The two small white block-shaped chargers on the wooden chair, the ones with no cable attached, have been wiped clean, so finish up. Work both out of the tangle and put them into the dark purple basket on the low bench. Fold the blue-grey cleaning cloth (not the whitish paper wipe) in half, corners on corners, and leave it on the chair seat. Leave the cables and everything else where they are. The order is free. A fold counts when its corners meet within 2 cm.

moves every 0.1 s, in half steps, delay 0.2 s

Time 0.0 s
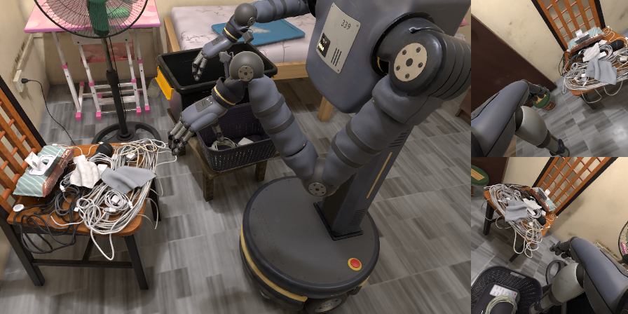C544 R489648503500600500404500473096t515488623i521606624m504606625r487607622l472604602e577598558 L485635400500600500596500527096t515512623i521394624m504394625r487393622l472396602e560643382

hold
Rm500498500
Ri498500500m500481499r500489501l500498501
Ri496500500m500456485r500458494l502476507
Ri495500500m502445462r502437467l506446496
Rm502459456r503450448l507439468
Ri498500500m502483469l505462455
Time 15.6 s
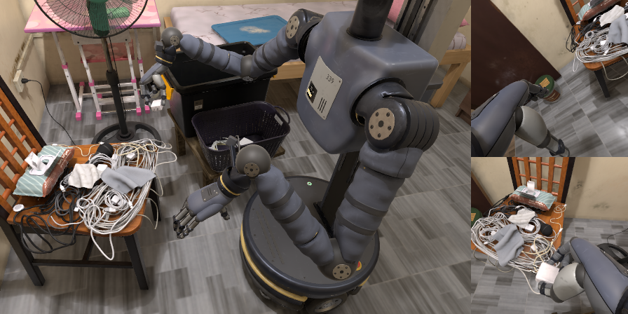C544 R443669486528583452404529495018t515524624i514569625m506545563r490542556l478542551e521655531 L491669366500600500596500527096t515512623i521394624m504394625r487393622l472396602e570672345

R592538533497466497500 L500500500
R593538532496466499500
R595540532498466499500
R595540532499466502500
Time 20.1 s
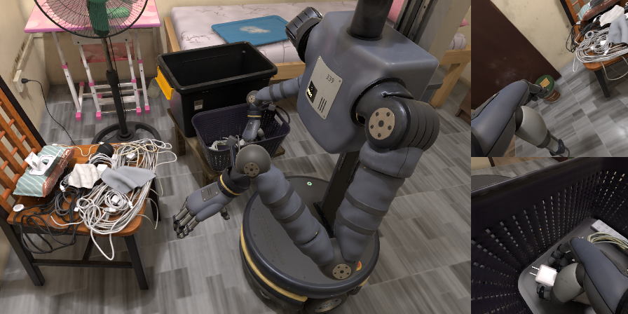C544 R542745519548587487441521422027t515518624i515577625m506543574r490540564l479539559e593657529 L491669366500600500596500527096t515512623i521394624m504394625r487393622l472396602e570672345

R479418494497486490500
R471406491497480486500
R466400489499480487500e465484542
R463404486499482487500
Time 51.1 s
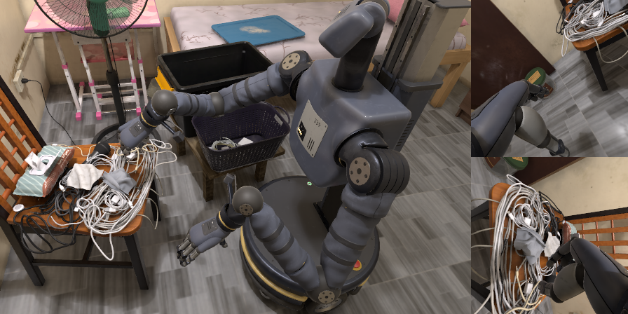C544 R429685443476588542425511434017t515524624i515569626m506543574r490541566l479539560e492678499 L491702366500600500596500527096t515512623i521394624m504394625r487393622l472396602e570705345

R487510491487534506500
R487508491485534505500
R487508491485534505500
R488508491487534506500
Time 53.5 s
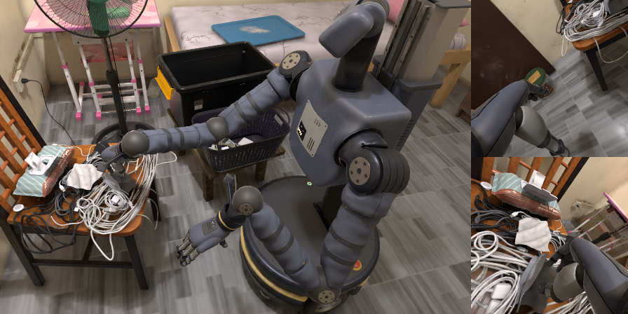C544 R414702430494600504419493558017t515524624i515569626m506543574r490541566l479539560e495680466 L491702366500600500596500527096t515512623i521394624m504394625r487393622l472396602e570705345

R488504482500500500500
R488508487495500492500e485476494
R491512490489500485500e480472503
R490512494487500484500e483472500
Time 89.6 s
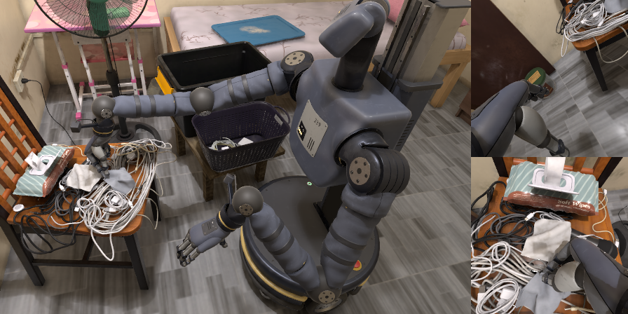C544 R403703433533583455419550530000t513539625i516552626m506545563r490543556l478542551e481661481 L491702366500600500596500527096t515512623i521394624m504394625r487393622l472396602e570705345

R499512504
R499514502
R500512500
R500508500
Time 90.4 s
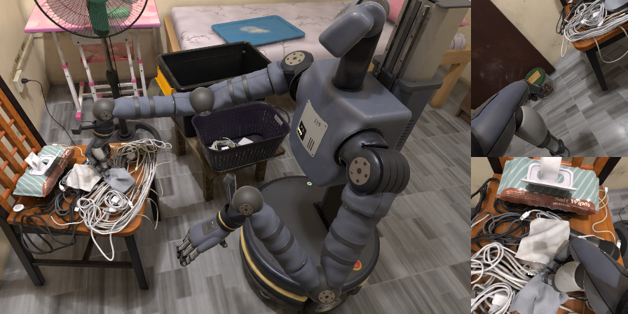C544 R402706435533583455419550530000t513539625i516552626m506545563r490543556l478542551e481661481 L491702366500600500596500527096t515512623i521394624m504394625r487393622l472396602e570705345

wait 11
Rt503508498i501494498m500500502r500499502l500499501
Rt503499499i500503499m500499507r500499503l501498505
Rt502493500i498512501m500499507r500498508l500499506
Rt502492499i499510499m500500506r500499505l501498507
Rt501493500m500500502
Rt500497500m500500502r500500502
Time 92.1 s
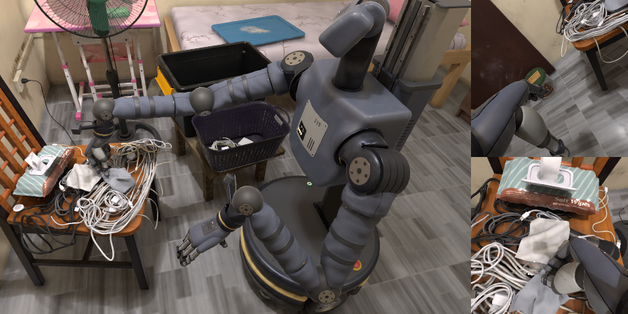C544 R402706435533583455419550530000t515536625i516558626m506544570r490541562l478540556e481661481 L491702366500600500596500527096t515512623i521394624m504394625r487393622l472396602e570705345

Ri500501500m500500502r500500502
Rm500500502r500500502
Rm500500502r500500502
R500498500
R495494502
R488488504
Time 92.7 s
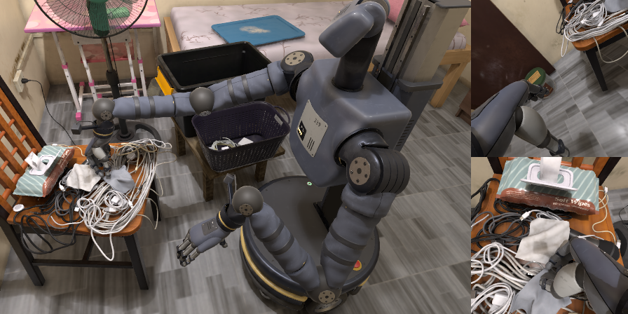C544 R402706435533583455419550530007t515531625i516563625m506544573r490541565l479539559e481661481 L491702366500600500596500527096t515512623i521394624m504394625r487393622l472396602e570705345

R489482502503498503500
R494474500507498509500
R497462501512496518500
R504454506517494522500
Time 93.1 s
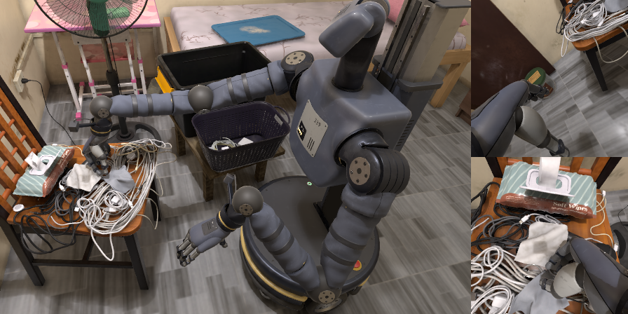C544 R401704435533583455418549530007t515531625i516563625m506544574r490540566l479539559e480658480 L491702366500600500596500527096t515512623i521394624m504394625r487393622l472396602e570705345

R521454519521492523500e508522550
R536462533526492523500
R547470544528492522500
R551472545529492520500
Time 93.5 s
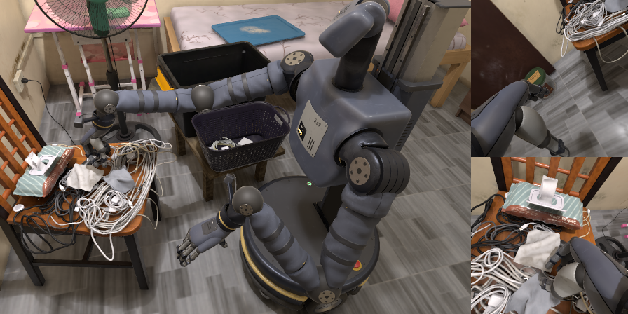C544 R401695438521592467411532532007t515531625i516563625m506544574r490541566l479539559e481662486 L491702366500600500596500527096t515512623i521394624m504394625r487393622l472396602e570705345

R551474545528492517500
R547476544526492516500
R538482534521494512500
R526488523514496508500
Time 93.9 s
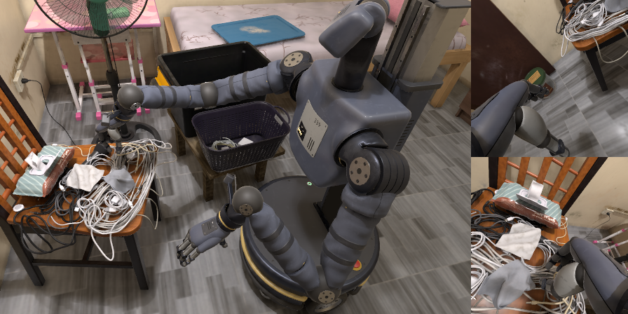C544 R411689448507599488405510531007t515531625i516563625m506544574r490541566l479539559e485667500 L491702366500600500596500527096t515512623i521394624m504394625r487393622l472396602e570705345

R512494513507498503500
hold
hold
hold
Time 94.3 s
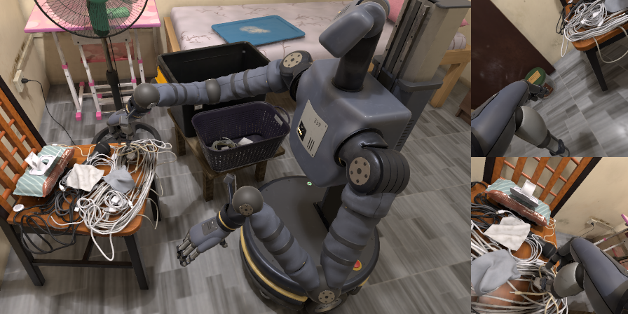C544 R417686454500600500404500528007t515531625i516563625m506544574r490540566l479539559e487668507 L491702366500600500596500527096t515512623i521394624m504394625r487393622l472396602e570705345

R515494506502494507500t500496500i499504500
R529488513502488511500t500487500i499513500
R539484521502486516500t500479500i499520500
R544484524504484519500i500517500e529502563
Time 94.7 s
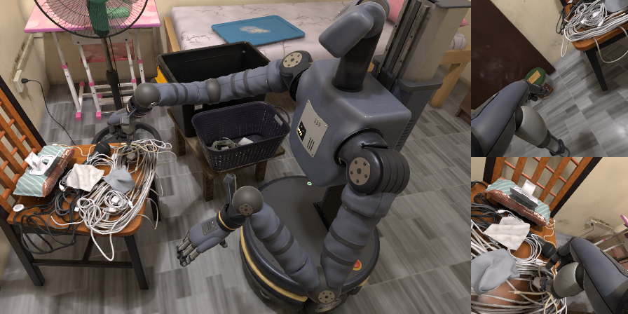C544 R418686454498600500404498527008t515530625i516563625m506544574r490541566l479539559e488668508 L491702366500600500596500527096t515512623i521394624m504394625r487393622l472396602e570705345

R549484523503484520500
R547484522504484519500
R540486520503486514500
R529490513503490510500
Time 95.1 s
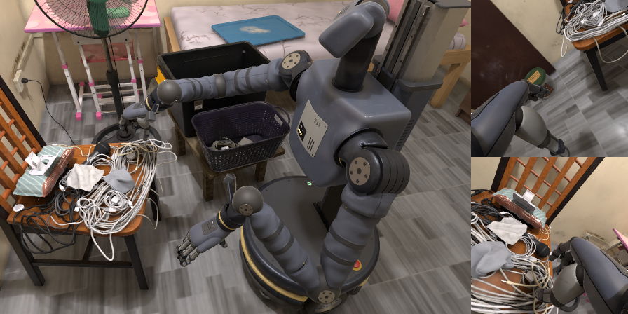C544 R427682459484599502403484515038t515510625i515583625m506544574r490541566l479539559e494669521 L491702366500600500596500527096t515512623i521394624m504394625r487393622l472396602e570705345

R514496508500494504500
R503498503499498502500
R500500500
hold
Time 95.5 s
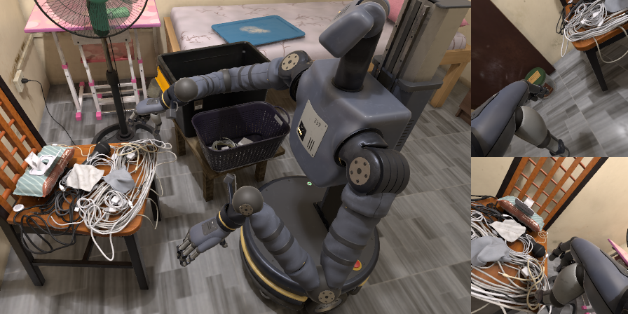C544 R433680462476597502403476507040t515509625i515584625m506544574r490541566l479539559e499669529 L491702366500600500596500527096t515512623i521394624m504394625r487393622l472396602e570705345

hold
hold
hold
hold
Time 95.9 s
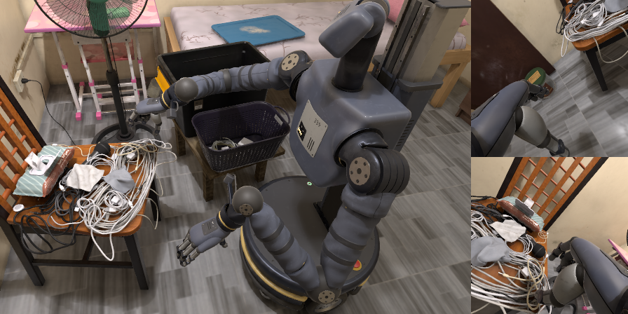C544 R433680462476597502403475507040t515509625i515584625m506544574r490541566l479539559e500669529 L491702366500600500596500527096t515512623i521394624m504394625r487393622l472396602e570705345

hold
hold
hold
hold
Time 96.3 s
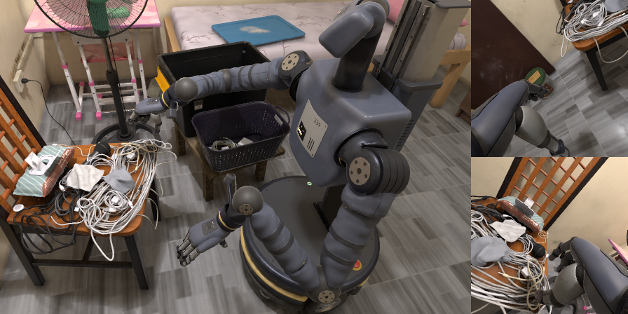C544 R433680462476597502403476507040t515509625i515584625m506544574r490541566l479539559e500669529 L491702366500600500596500527096t515512623i521394624m504394625r487393622l472396602e570705345

done
